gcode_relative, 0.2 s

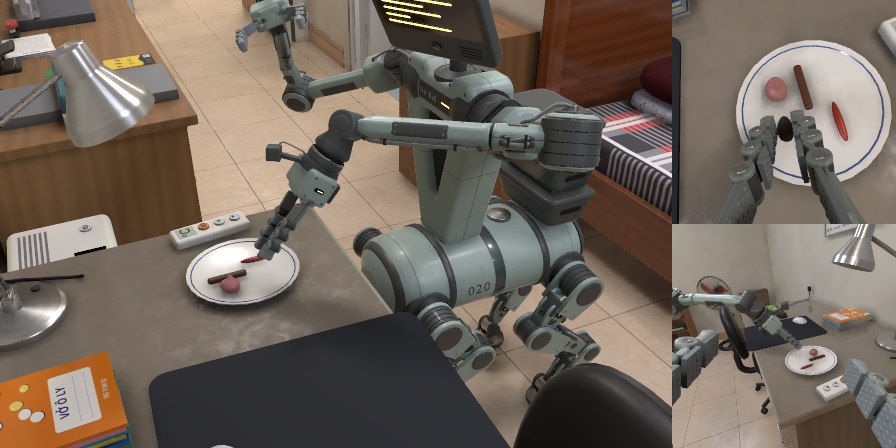R 441 -119 302, 31 95 -7, 89 -31 -33, 116. L 600 289 79, 62 -4 -78, -6 -100 0, 16. Camera 852 1291 751, -30 -79 -53, -93 38 -4

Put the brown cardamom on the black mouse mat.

T2 G91 G1 X0.7 Y-0.6 Z3.8 A0.0 B0.0 C0.0 S14.3
